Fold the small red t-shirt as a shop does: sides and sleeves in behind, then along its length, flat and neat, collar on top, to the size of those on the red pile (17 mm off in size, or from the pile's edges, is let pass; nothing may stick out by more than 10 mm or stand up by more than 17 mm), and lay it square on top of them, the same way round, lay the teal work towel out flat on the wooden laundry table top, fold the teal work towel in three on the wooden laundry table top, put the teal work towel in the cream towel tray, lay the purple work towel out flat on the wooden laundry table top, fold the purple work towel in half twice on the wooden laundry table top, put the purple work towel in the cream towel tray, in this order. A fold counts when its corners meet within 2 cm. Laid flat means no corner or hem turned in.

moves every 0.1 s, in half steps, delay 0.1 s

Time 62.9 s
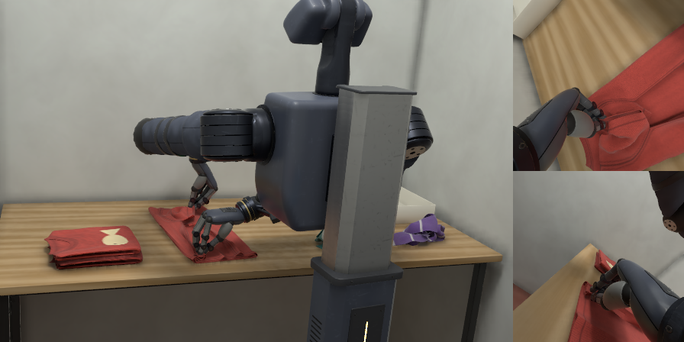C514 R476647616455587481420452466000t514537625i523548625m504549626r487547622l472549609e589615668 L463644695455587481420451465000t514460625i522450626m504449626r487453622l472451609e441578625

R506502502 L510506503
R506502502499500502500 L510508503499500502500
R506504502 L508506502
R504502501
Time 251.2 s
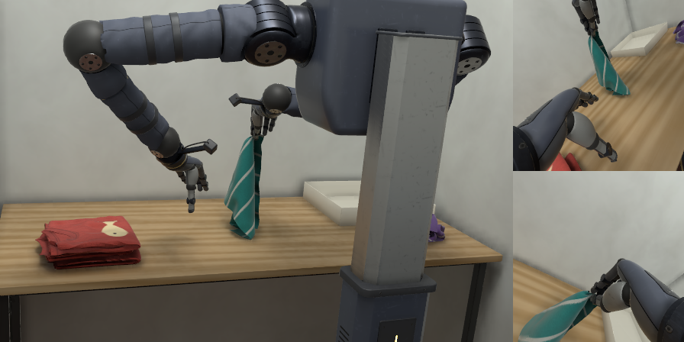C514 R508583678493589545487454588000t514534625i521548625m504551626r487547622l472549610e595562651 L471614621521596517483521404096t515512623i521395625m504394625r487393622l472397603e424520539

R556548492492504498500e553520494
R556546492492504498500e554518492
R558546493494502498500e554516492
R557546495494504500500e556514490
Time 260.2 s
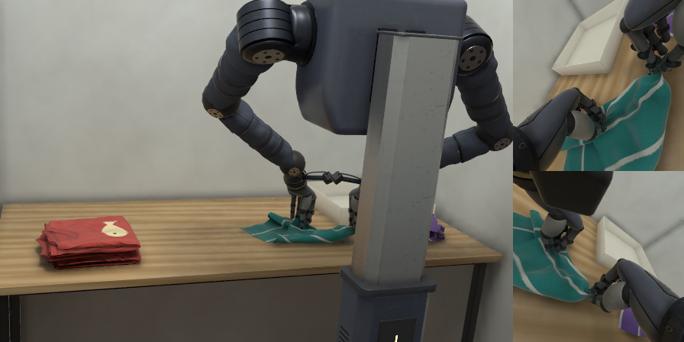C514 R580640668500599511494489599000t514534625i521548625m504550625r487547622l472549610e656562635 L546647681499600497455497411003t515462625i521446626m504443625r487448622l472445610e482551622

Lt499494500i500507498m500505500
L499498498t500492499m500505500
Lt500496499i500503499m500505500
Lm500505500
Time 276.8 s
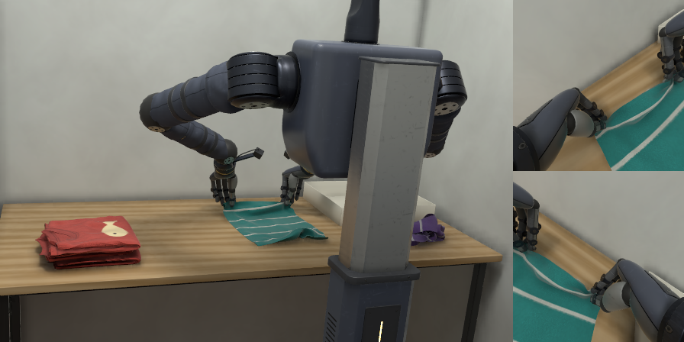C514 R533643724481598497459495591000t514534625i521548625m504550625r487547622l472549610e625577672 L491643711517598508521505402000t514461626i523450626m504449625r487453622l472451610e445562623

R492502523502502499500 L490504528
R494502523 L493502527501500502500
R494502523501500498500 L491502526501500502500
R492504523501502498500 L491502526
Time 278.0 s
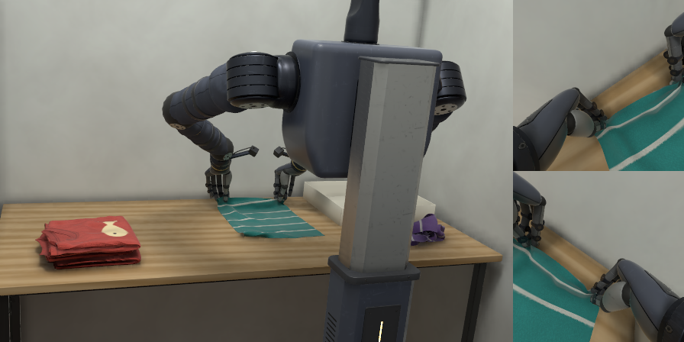C514 R528645739485599499461495592000t514534625i521548625m504550625r487547622l472549610e610575675 L485645728513599508522505403000t514461626i523450626m504449625r487453622l472451610e458562634

hold
hold
hold
hold
R501508498499504489500 L501506498494498509500
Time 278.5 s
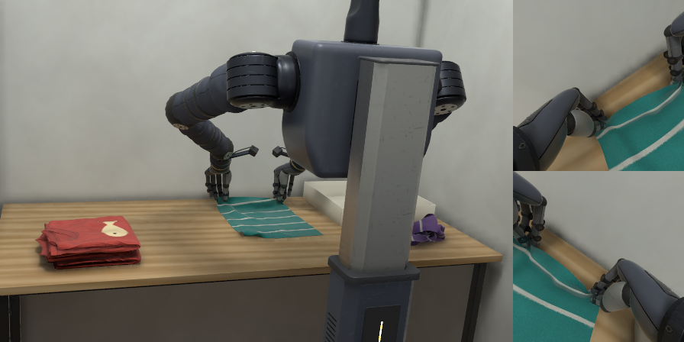C514 R528645740485599499461495592000t514534625i521548625m504550625r487547622l472549610e610575675 L485645729512599508522506403000t514461626i523450626m504449625r487453622l472451610e459562634

R501514496499508481500 L503514497488496515500
R499516498500506485500 L504516499491496512500
R500516500500502494500 L502516501
R500512500 L500512500
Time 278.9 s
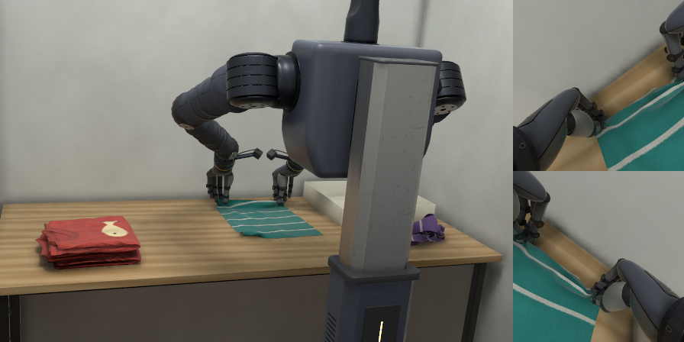C514 R529648739494600499464499593000t514534625i521548625m504550625r487547622l472549610e605575675 L485647729505600503524501403000t514461626i523449626m504449625r487453622l472451610e463563636

R499508498 L500508500
R501506498 L498506499
R502506501
L500502500
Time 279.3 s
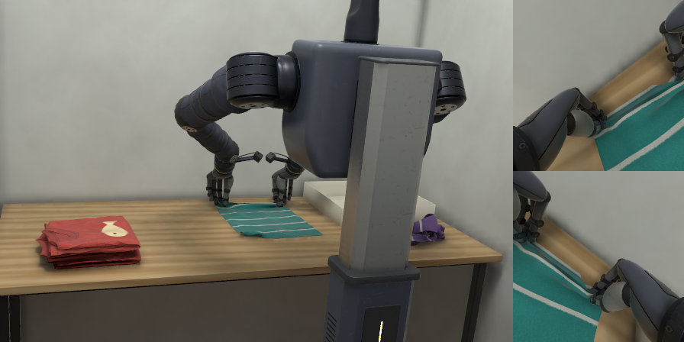C514 R529649739495600499464499593000t514534625i521548625m504550625r487547622l472549610e604576674 L485649729505600503524501403000t514461626i523450626m504449625r487453622l472451610e464564636

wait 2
R500502500
hold
L498504501
hold
L500502500
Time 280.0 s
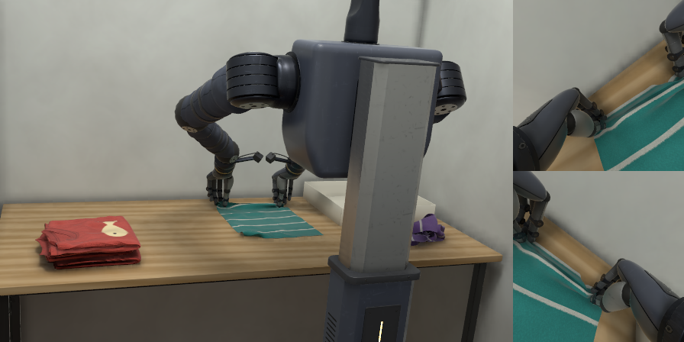C514 R529649739494600499464499593000t514534625i521548625m504550625r487547622l472549610e604576674 L485649729505600503524502403000t514461626i523450626m504449625r487453622l472451610e465564636

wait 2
R499502502t502518494m500496498 L498502501t502482494i497510496
R499502504t502510497i500501500m500503500r500507501l498507501 L496502505t502490497i498503499m500498500r499494500l499495500
R498502506t501494499i501517502m500517501r499518501l498517501 L498502506t501505499i499490501m499487501r500486501l498487501
R498502508t501484499i500526501m500522500r499526501l500524500 L498502506t501516499i499482501m500484500r499479500l500480500
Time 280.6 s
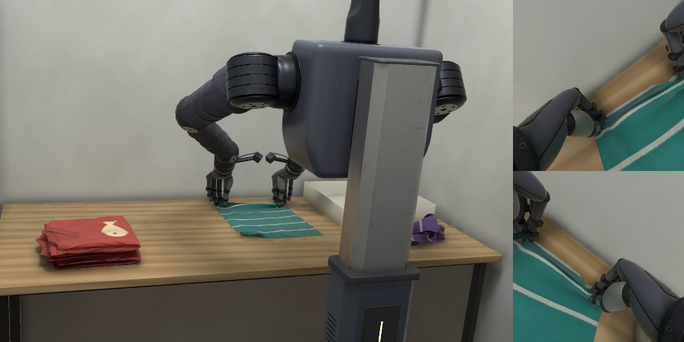C514 R529649740495600499464499593001t514534625i521549625m504553625r487551622l471553610e603576674 L484649729505600503524502403000t514461625i522448626m504448625r487450622l472448610e465564637

R498500508t501480500i500525500m500517499r500522499l502523499 L500500506t501518499i499480499m500485500r500485500l501482499
R496500505t500486500i500518498m500516499r501512499 L498500506i499484498m500489500r501491499
R496500505t500495500i500507499m500508500r501506499 L498500506t500505500i500490497m500494500r501495499l501494499
Li500498499
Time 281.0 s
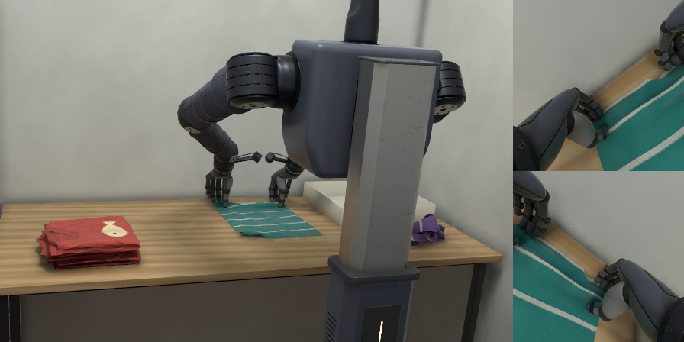C514 R528650741495600499464499593042t515518625i521575626m504574625r487575622l472578610e602576674 L484650730505600503524501403031t515477624i521430626m504431625r487432622l472429609e466564637

R499498504m500500501 L499500504i500501500
R498500506m500499500 L498500506
R498500508 L498500506
R498500506 L498500506
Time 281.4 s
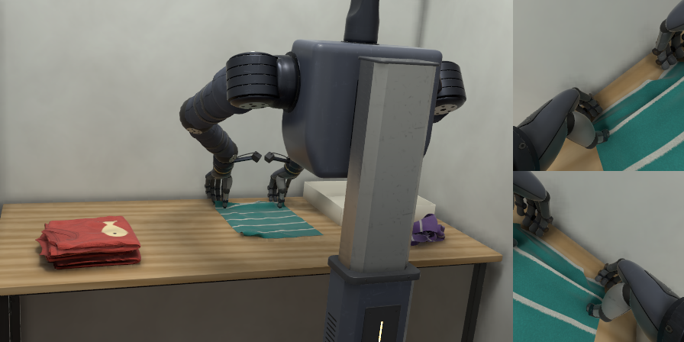C514 R528650742495600499464499593046t515516625i521578625m504577625r487578622l472579610e600576674 L484650731505600503524501403035t515478625i521428625m504428625r488429621l472426609e468565638

R496498505
R498498506
R498500506 L500496500
R499500504 L500492500
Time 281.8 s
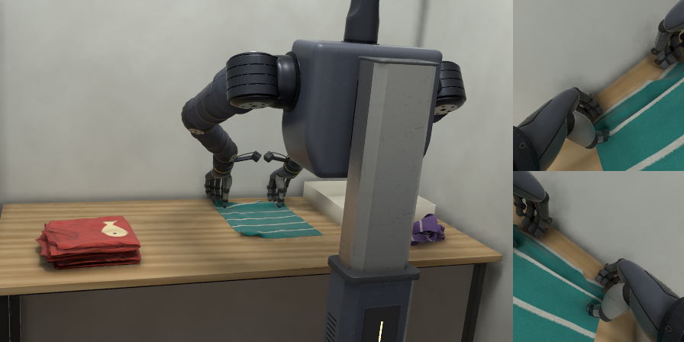C514 R527650744495600499464499593046t515516625i521578625m504577625r487578622l472579610e599575674 L484650732505600503524501403035t515478625i521428625m504428625r488429621l472426609e468565638

R499496502 L500486500
R500492500e502490507 L501480498
R500484500 L501474498
R502476499 L499468496
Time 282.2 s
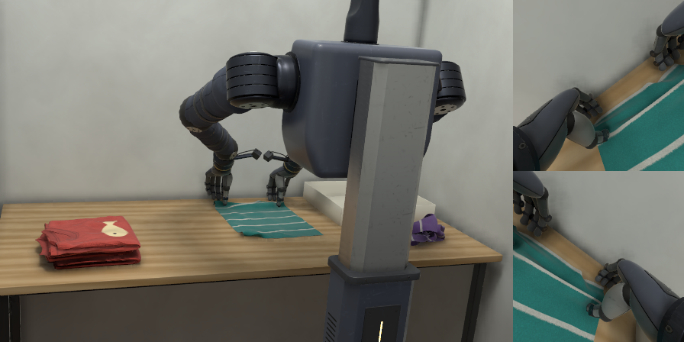C514 R527648744495600499464499593046t515516625i521578625m504577625r487578622l472579610e599574675 L484646732505600503524502403035t515478625i521428625m504428625r488429621l472426609e466562638

R504464493 L501464490
R506458491 L501462488e470468496
R505470495 L500474492
R502490499
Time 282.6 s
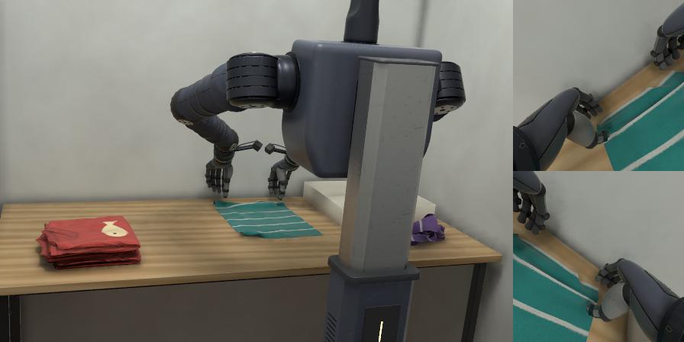C514 R528642743494600499464499593046t515516625i521578625m504577625r487578622l472579610e604572677 L484640730505600503524502403035t515478625i521428625m504428625r488429621l472426609e461558637

hold
hold
hold
hold
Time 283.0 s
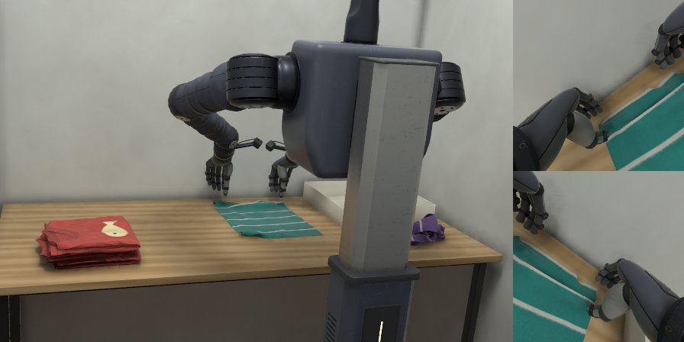C514 R528641743495600499464499593046t515516625i521578625m504577625r487578622l472579610e605571677 L484639730505600503524501403035t515478625i521428625m504428625r488429621l472426609e460557637

L502498499
R501500498
hold
hold
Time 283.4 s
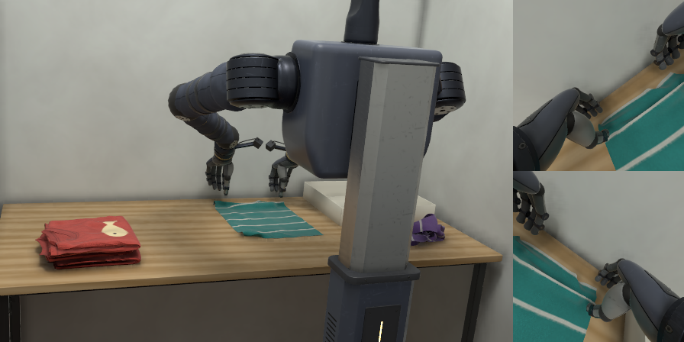C514 R528641743495600499464499593046t515516625i521578625m504577625r487578622l472579610e605571677 L484638730505600503524501403035t515478625i521428625m504428625r488429621l472426609e460557637

R501502498t500497500i500503500m500503500r500503500l500503500 L488510497492498500500t500503500i500497500m500497500r500496500l500497500
R501506496 L481522495485496500500
R500510494501500498500i500502500 L486530496486498498500
R500512494 L496530501490500499500
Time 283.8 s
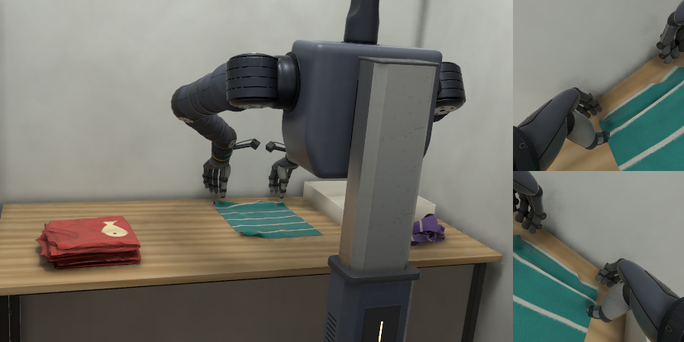C514 R528642742495600499464499593051t515514625i521580625m504580625r487580622l472582610e605572677 L481643729505600495526494404040t515481625i521426625m504426625r488425621l472423609e463559638

R500512492 L500526500
R501512490 L502520494
R501512490 L504510486
R500512492501500498500 L505504481
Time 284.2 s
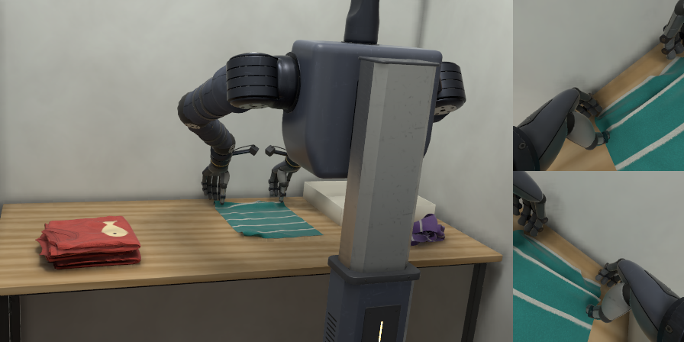C514 R528644740495600499464499593051t515514625i521580625m504580625r487581622l472582610e605573676 L482647728505600493526492404040t515481625i521426625m504425625r488425621l472423609e466562638

R502510494 L506502479
R501508496 L506502479
R501512498 L508502479
R501516498 L508504479504500501500
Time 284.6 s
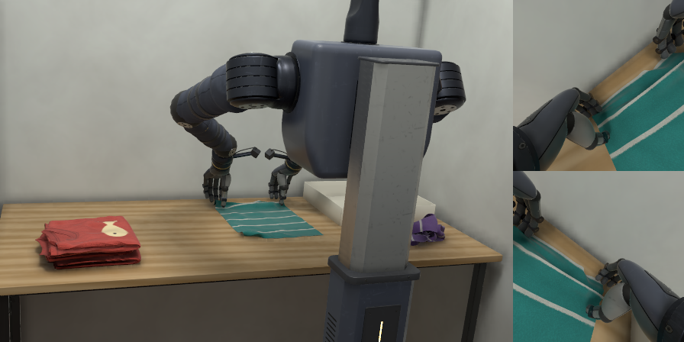C514 R528647739496600499464499593051t515514625i521580625m504580625r487581622l472582610e604575675 L483647723505600493526492404040t515481625i521426625m504425625r488425621l472423609e461561636

R501514498 L507508481506500502500e484496489
R500510500 L505510483508500502500e486498490
R500508500 L504508486508500502500
R500508500 L505508489508500500500
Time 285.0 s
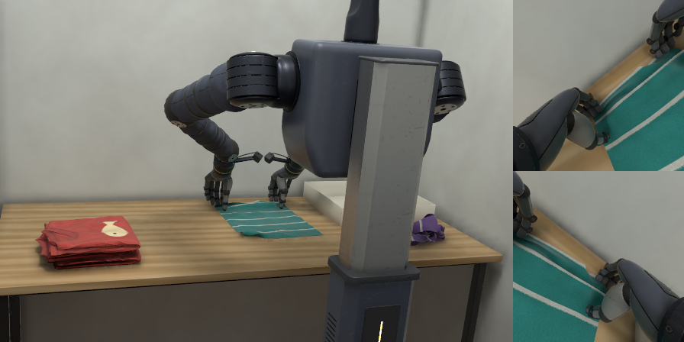C514 R528650739496600499464499593051t515514625i521580625m504580625r487581622l472582610e603575675 L484649720504600499526498403040t515481625i521426625m504425625r488425621l472423609e457561633

L502506494506500500500
R500502500 L501504498504500501500
hold
hold
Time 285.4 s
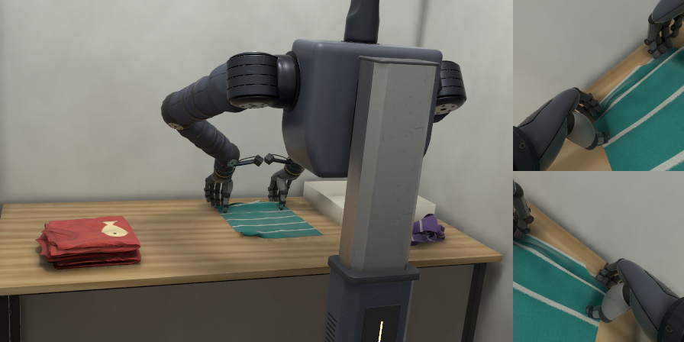C514 R528650739496600500464499593051t515513625i521580625m504580625r487581622l472582610e603576674 L484650719503600502526501403041t515481625i521425625m504425625r488425621l472423609e456562632

R499502502t500496499i500504500m501505500r500504500l500504500 L499504502t500504500i501496501m500496501r500496500l500496500
R499502504t500486499i500512500m501515500r500512500l501509499 L499504504t500514499i501486500m500486500r500488500l500488500
R499502504t501478499i500516500m501523500r500516500l501512497 L498502506t501525498i501475499m500475499r500482500l500482498
R496502505t500485500m500522499 L498504506500500500500t501528498i500473498m500472498r500482500l500484497
R498502506t500495500m500515499l499506497 L498502506t501522497m500479497
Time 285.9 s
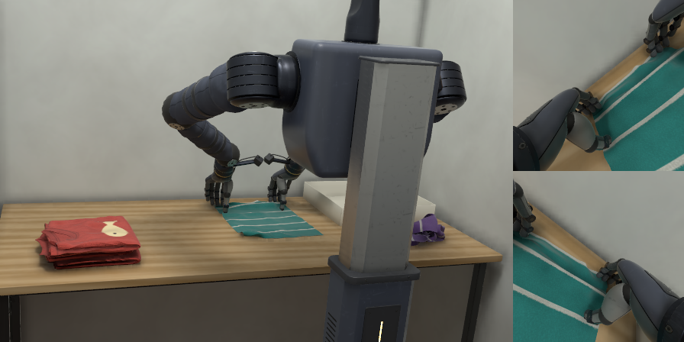C514 R528650740496600500464499593084t515497624i521594625m505597625r487594622l473593608e602576674 L484650720503600502526501403078t515499624i522406625m504407625r487410622l472407608e457562633

R498502506502500501500l499505498 L498500506t500508499i499499500m500492499
Rt500503501i500499500r500498500l499503499 L496500505t499497501m500501501r500501500l500501500
R499500504t500508502i500496501m499495501r500496500l499500500 L498500506t499486503i500507502m500507502r500503500
R499500504t500514502i500494501m499492501 L498500506t500481503i500507502m500508502
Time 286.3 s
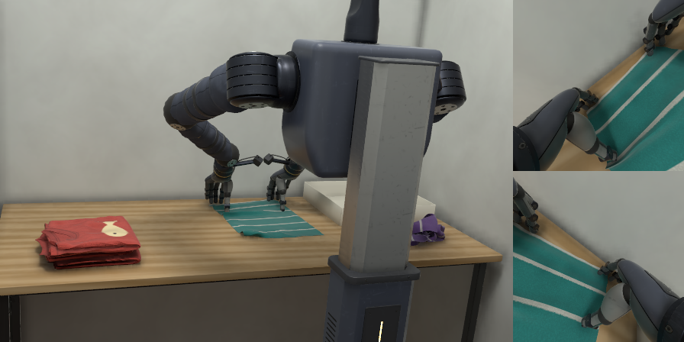C514 R528650741496600500464498593092t515495624i521596625m505607624r487596622l472596606e601576674 L484650721503600502526501403096t515510623i521400625m504395624r487403621l473406607e458562633

R498502506t500515501i500493501m500492501 L498500506t500496501i500502500m500502501r500500501l499496499
R498502506m500495501 L496502507t500495501i500503500m500501501r500501500l499497499
R498504506m500497500r500499500l500499500 L498502508502500501500t500493501i500504500m500502500
R498504506t500502500m500497500r500497500l501497501 L498502506t500488501i500506501m500504500
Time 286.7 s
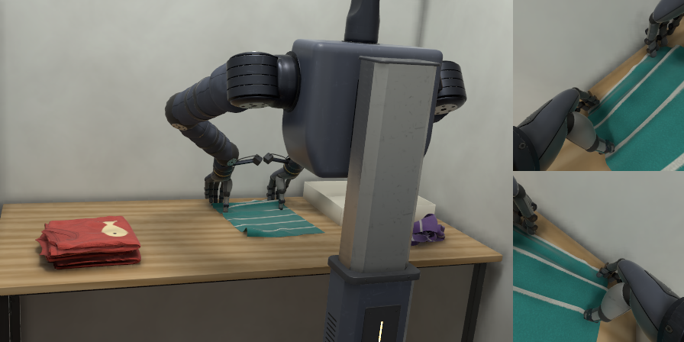C514 R528650741496600500464498593071t515507625i521589626m504598626r487593622l472595607e600575674 L483650722503600502526501403084t515501625i521404626m504400626r488405622l472404607e459562634

R498504506t500500499 L498502506r500501500
Rt500498499i500501499m500499500r500497500 L498504508t500494500i500502500r500501500l500501501
Rl500498501 L498504508t500499500r500502500l500502501
Ri500500499m500499500r500497500l500497501 L496504505t500502499i500499499r500502500
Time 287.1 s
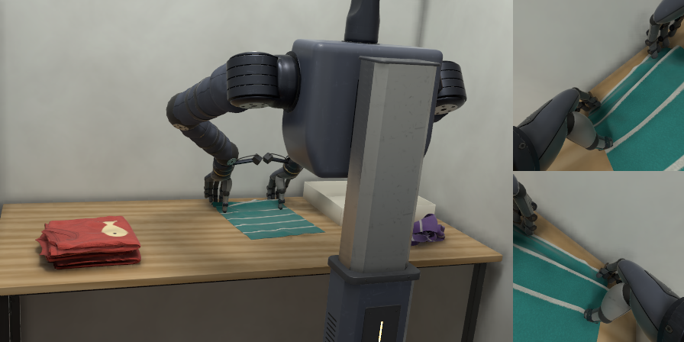C514 R527650742496600500464498593072t515505625i521589626m504596625r487590622l473592608e599575674 L483650724503600502526502403071t515493626i521410627m504403626r488407621l472406607e460563634

Rt500501500i500499500m500498500r500497500 L496504505t500502499i500498499r500502500
Rr500497500 Lt500502500l500501501
Ri500499500l500499500 Lt500501500m500501500r500503500l500502501
Ll500502501
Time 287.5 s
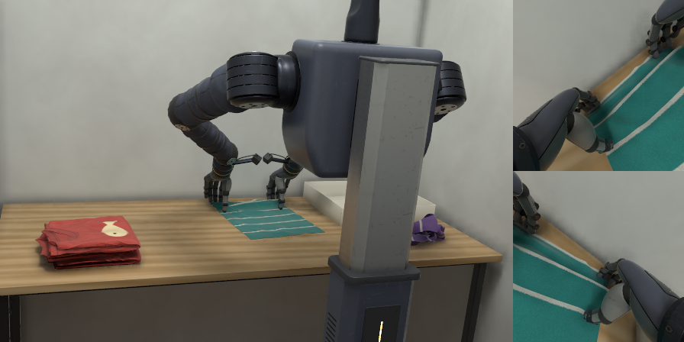C514 R527650742496600500464498593072t515505624i521588626m504595625r487587622l473589609e599575674 L483650724503600502526502403075t515496625i521408626m504403626r488409621l472407608e460563634

hold
Rm500499500 Lt500501500
R501502498502500501500t500496500i500504500m500502500r500504501l500504499 L501504498504500501500t500504500i500497501m500498500r500496501l500497499
R501504496504500501500t500489500i500510500m500508500r500513501l499510496 L501504496t500511499i500492500m500493500r500488501l500491496
R502504494504500501500t500484499i500516499m500511500r500518500l500513495 L502506494504500501500t500515498i500491499m500490499r500484500l501491496
